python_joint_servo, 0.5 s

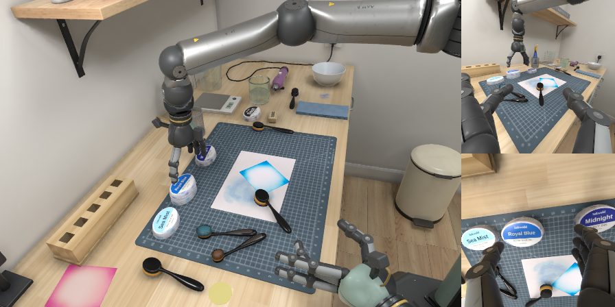R joints 92 49 -112 44 -74 13 -135, 605 -581 833, 5 -4 -100, -75 -67 -1, 117, tips 0 -68 145, 23 66 147, 0 66 147, -23 67 146. L joints 18 7 -22 90 -68 7 107, 470 -150 902, 0 -100 0, -100 0 0, 84, tips 0 51 145, 23 -103 129, 0 -50 147, -23 -102 129. Torso joints 682. Camera 758 122 1393, -31 -73 -61, -90 43 -7
right.servo_j([1.613, 0.862, -1.955, 0.760, -1.286, 0.230, -2.361])
right.gripper.move(0.117)
right.move_thumb(0.000, -0.068, 0.145)
right.move_index(0.023, 0.066, 0.147)
right.move_middle(0.000, 0.066, 0.147)
right.move_ring(-0.023, 0.067, 0.146)
left.servo_j([0.311, 0.119, -0.392, 1.568, -1.181, 0.119, 1.873])
left.gripper.move(0.084)
left.move_thumb(0.000, 0.051, 0.145)
left.move_index(0.023, -0.103, 0.129)
left.move_middle(0.000, -0.050, 0.147)
left.move_ring(-0.023, -0.102, 0.129)
torso.move(0.682)

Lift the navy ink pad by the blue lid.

right.servo_j([1.663, 1.085, -2.005, 0.826, -1.306, 0.264, -2.633])
right.move_index(0.023, 0.067, 0.147)
right.move_middle(0.000, 0.066, 0.146)
right.move_ring(-0.023, 0.067, 0.147)
left.servo_j([0.312, 0.120, -0.392, 1.567, -1.182, 0.120, 1.873])
left.move_thumb(0.000, 0.052, 0.145)
left.move_index(0.023, -0.102, 0.129)
